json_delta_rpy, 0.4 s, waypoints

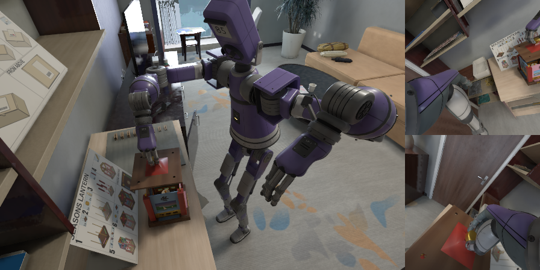R 503 84 302, -1 0 -100, 37 93 0, 19, tips 15 30 124, 24 64 125, 6 64 125, -10 43 56. L 300 501 462, 0 0 -100, -100 0 0, 96, tips 15 12 123, 21 -106 124, 4 -106 125, -13 -107 122. Base. Camera 626 695 893, -37 -68 -63, -86 51 -4

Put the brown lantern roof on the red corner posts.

{"right": {"position": {"x": -3.3, "y": 17.9, "z": -36.3}, "rotation": {"roll": 0.5, "pitch": 0.0, "yaw": 2.9}, "grip": 0.04, "thumb": {"thumb_x": 3.4, "thumb_y": 31.0, "thumb_z": -13.0}, "index": {"index_x": -2.9, "index_y": -18.2, "index_z": -7.0}, "middle": {"middle_x": -0.3, "middle_y": -14.3, "middle_z": -6.6}, "ring": {"ring_x": 0.0, "ring_y": 0.1, "ring_z": 0.0}}, "left": {"position": {"x": -0.1, "y": -0.7, "z": 0.1}}, "base": {"forward": 0.0, "left": 0.2, "turn_left": 0.0}}
